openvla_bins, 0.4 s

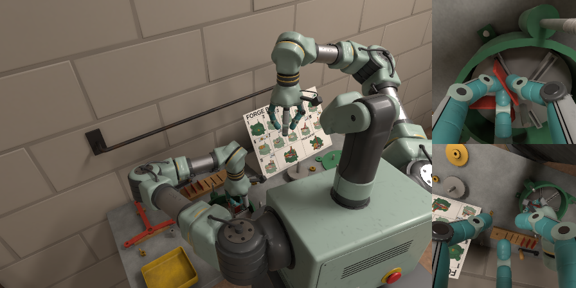R 213 -51 858, 10 80 59, -94 26 -20, 31, tips 0 -24 147, 20 12 147, -20 12 147. L 90 225 1033, 15 80 59, 51 45 -74, 0, tips 0 10 146, 6 -4 146, -5 -4 146. Base. Camera 876, -10 -80 -59

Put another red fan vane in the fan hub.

128 128 128 128 128 128 58 128 128 128 128 128 128 128 128 128 129 132 132 127 126 129 6 128 128 128 128 128 128 128 128 128 128 128 128
